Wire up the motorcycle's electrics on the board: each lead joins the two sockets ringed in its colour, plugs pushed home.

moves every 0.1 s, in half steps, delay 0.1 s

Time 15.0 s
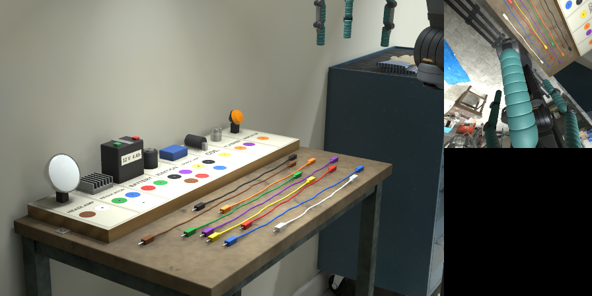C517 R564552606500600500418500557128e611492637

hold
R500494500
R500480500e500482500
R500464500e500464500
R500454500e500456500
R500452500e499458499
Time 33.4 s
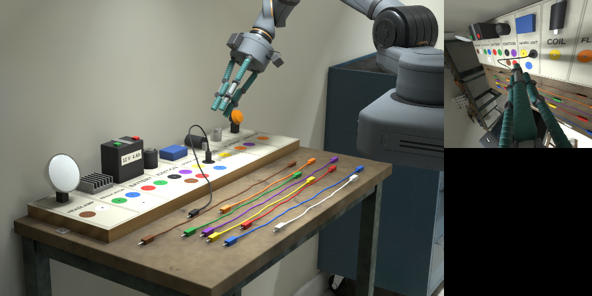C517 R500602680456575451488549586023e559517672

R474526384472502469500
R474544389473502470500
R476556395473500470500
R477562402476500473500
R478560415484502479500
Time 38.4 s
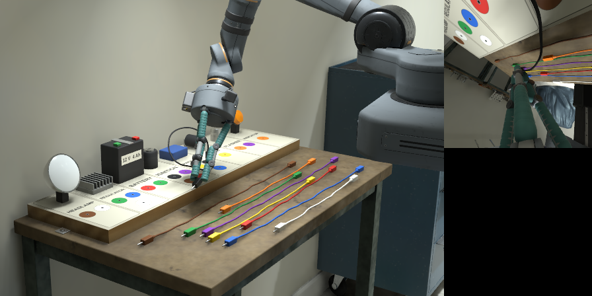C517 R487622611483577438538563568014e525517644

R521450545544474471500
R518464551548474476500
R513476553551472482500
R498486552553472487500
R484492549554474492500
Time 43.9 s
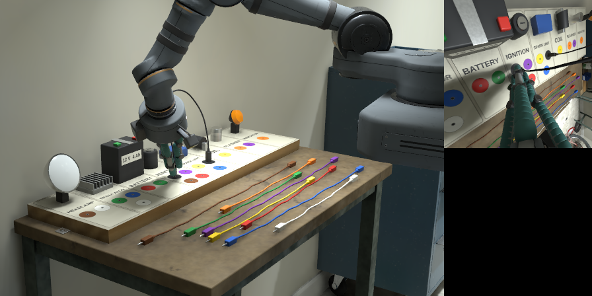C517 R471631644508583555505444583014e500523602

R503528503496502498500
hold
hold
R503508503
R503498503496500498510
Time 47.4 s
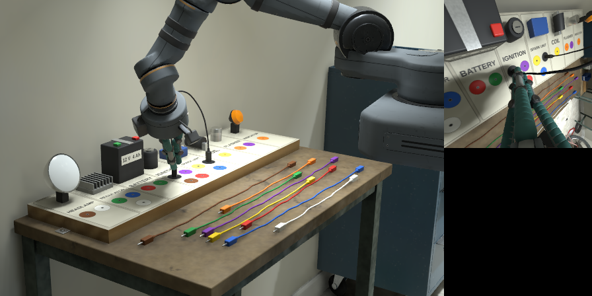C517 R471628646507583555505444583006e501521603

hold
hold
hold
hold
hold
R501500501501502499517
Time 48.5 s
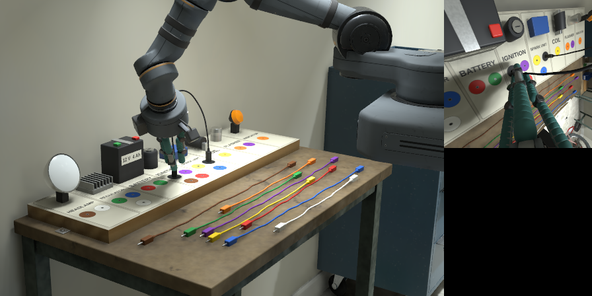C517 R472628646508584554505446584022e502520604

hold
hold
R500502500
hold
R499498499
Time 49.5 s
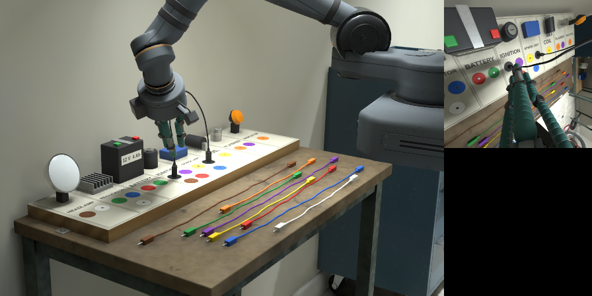C517 R472615642510583555502445583023e504513601

R563414505507490469500
R593452529509490465500
R609486545511490464500
R613512555509490462500
R610528554509490462500
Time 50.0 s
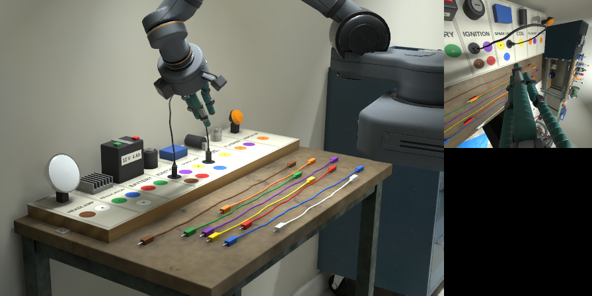C517 R493600647527574562478442579023e511502600

R607540554511490464500e489540526
R600548553509490465500
R598560552508490466500
R589570549508490466500
R581576549508490466500
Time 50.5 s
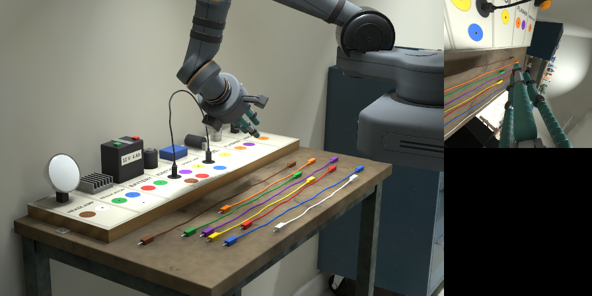C517 R520613661542557571452448571023e507513607

R572580548506492471500
R562576549504494480500
R551566545
R536552537499498499500
R522538528
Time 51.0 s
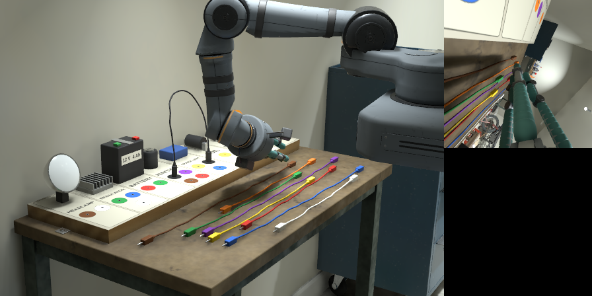C517 R537633674548545575439455565023e502540616

R510520515
R504508504
hold
hold
R505500517500502500500
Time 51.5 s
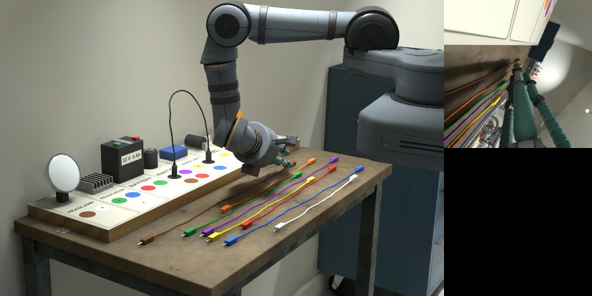C517 R539637677548545575439455565023e503545620

R512502535500506500500
R520506546500506500500
R520510544500506500500
R516516534
R510520520
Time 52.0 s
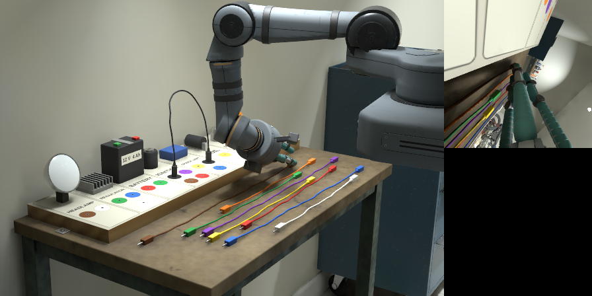C517 R543638686551545573442455568023e507546630

R506516510
R502510506499498501477
hold
R501504501500500500500
hold
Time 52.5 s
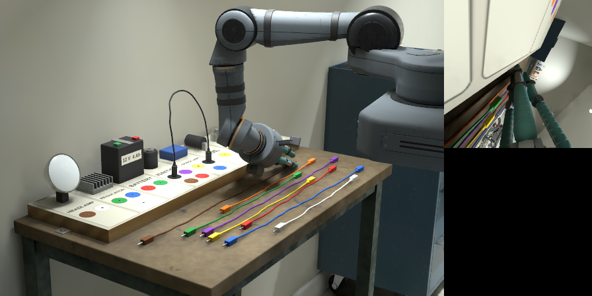C517 R544641688551546573442455568016e509549633

hold
hold
hold
hold
hold
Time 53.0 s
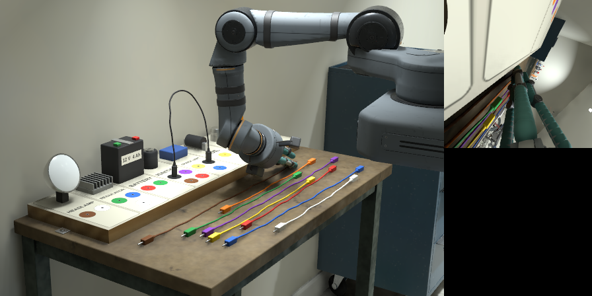C517 R545641689551545573442455568014e509550633

hold
R497476497
R492452491496500501500
R482434476482502500500
R472426463466506501500
R462428454454510503500
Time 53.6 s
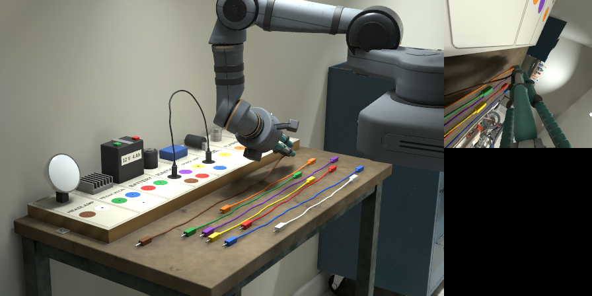C517 R542631685551552569442461572014e509538632

R458438449450512507500
R454450445448514511500
R450456440448518514500
R448462439451520520500
R447468437453520526500
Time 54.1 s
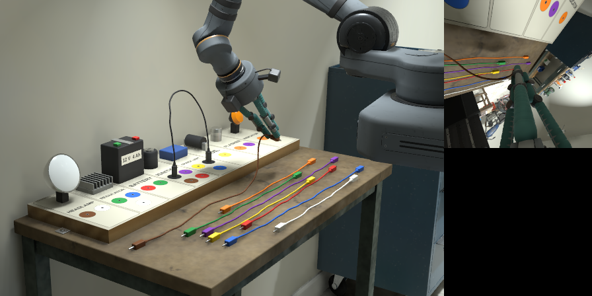C517 R530616670550581532455493589014e519507633

R448474436453520531500
R450480435457522536500
R451484436461522540500
R453488438464520543500
R452492441468518548500
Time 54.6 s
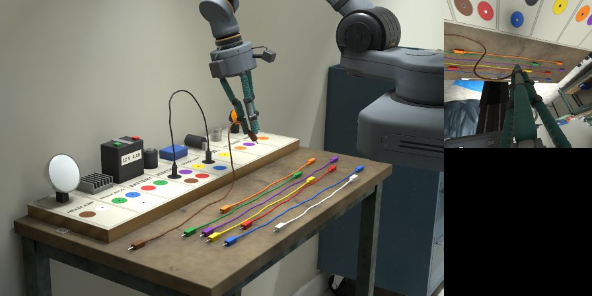C517 R516610653523597491469516594014e531497636

R451494445470516551500
R447496453473512554500
R440500465477510553500
R417506485485508540500
R398512500491504526500
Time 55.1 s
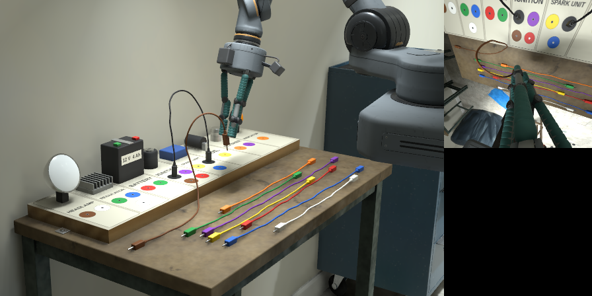C517 R502609641478592469471524593014e543492641

R406526509496502514500
R428538513
R462540512
R487536506500500503500
R497524503
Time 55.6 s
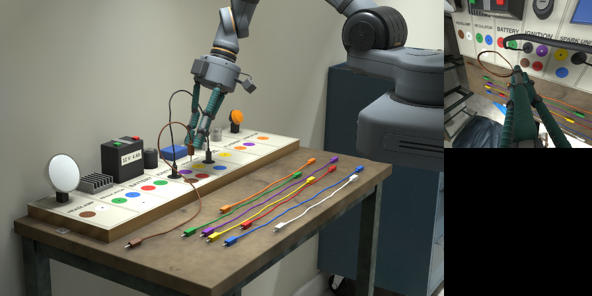C517 R484617643470589467469524592014e533503645

hold
hold
hold
R503508497
R506518498500502500500
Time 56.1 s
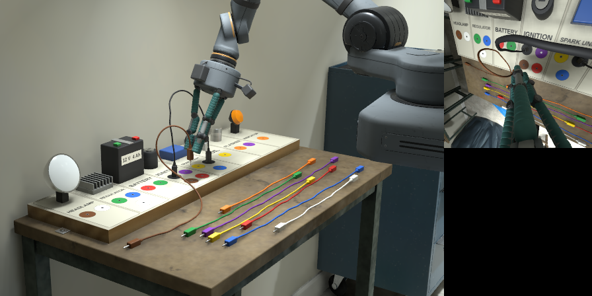C517 R484619643469589467469524592014e532505647

R504524499
R501526499
R500528500
R500528500
R500522500
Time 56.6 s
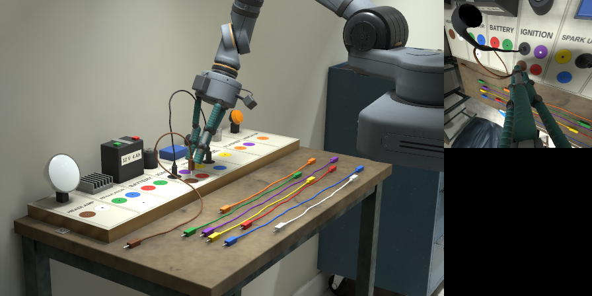C517 R484626643469589467470524592014e530509649

R500516500
R500512500
R500512500
hold
hold
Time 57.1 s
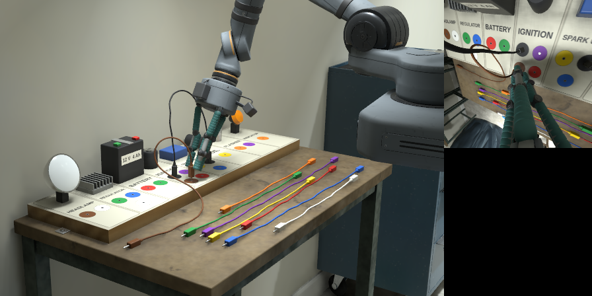C517 R484629643468589467470524592014e529512650

hold
R500510500
R500518500
R500520500500498497500
R500522500
R500526500
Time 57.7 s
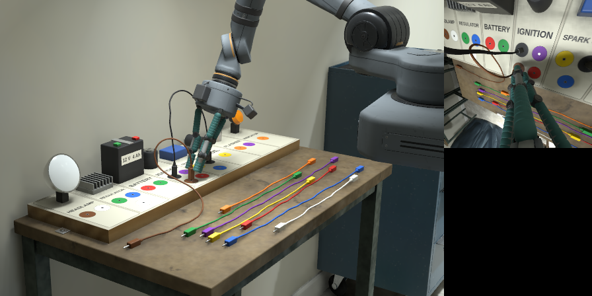C517 R484630643468588466469524592014e528514651

R501526499
R501522499
R501520499
R500510500502500496500
R500500500502500496510
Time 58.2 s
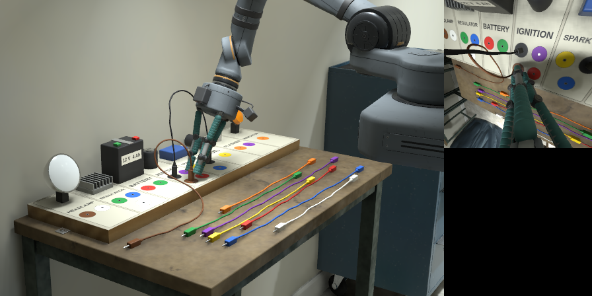C517 R484632643468588466469524592014e528515651

R500498500502500496508
R501498499501500499500
hold
hold
hold
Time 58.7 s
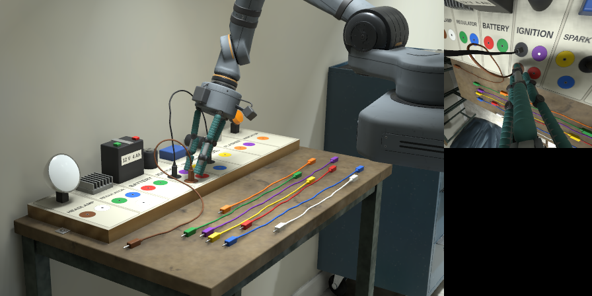C517 R485631643469589466470524592022e528514650

R504474507
R508440512497500500500
R512408516489504497500
R513390515479510492500
R507386496470514487500
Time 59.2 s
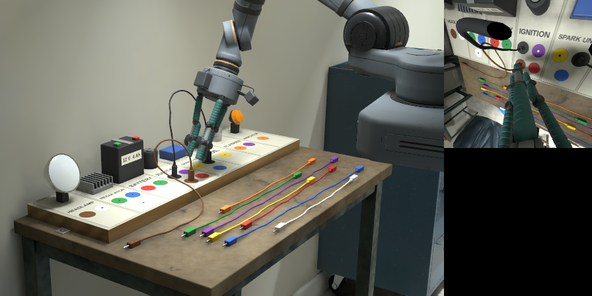C517 R486620645469588464471527592022e533507650

R498402467463514485500
R481440428460516485500
R466482399458516483500
R458512384457516485500
R458532387458518486500
